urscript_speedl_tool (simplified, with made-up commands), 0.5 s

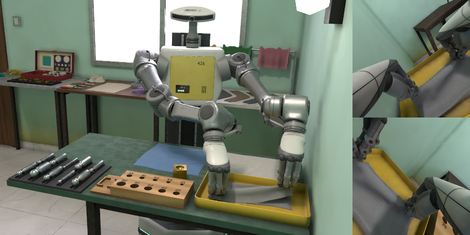R 142 493 924, 0 100 0, 3 0 -100, 0, tips 17 39 135, 25 52 135, 7 49 134, -11 51 132. L 325 452 912, -2 100 -6, 29 7 95, 0, tips 17 -41 135, 25 -49 134, 7 -54 137, -11 -52 132. Base. Camera 1303, 1 28 96, 100 -2 0

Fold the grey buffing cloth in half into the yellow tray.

right: speedl(in_tool([-0.002, -0.039, -0.053, -0.06, 0.01, 0.11]), a=5)
right: rq_move(255)
right: set_thumb([0.000, 0.000, 0.000])
right: set_index([0.000, 0.000, 0.000])
right: set_middle([0.000, 0.000, 0.000])
right: set_ring([0.000, 0.000, 0.000])
left: speedl(in_tool([0.000, 0.010, -0.009, 0.00, 0.00, 0.00]), a=5)
left: rq_move(255)
left: set_thumb([0.000, 0.000, 0.000])
left: set_index([0.000, 0.000, 0.000])
left: set_middle([0.000, 0.000, 0.000])
left: set_ring([0.000, 0.000, 0.000])
set_base([0.000, 0.000, 0.000])
